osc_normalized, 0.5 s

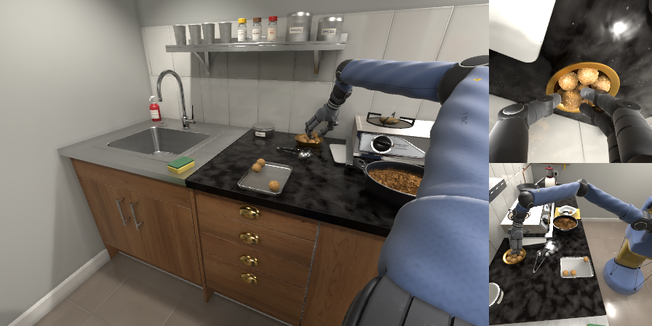R 657 -1076 62, 45 -17 -88, 50 86 9, 33, tips 0 -28 177, 15 27 178, -15 27 179. Base. Head -43 26. Camera 120 -72 421, 66 -61 -44, -68 -73 0

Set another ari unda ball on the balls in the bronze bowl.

[-0.005, 0.227, 0.256, 0.013, 0.024, 0.000, 0.41, 0.000, -0.027, 0.000, 0.000, 0.023, 0.000, 0.000, 0.027, 0.000, 0.000, 0.000, 0.000, 0.000, 0.000]
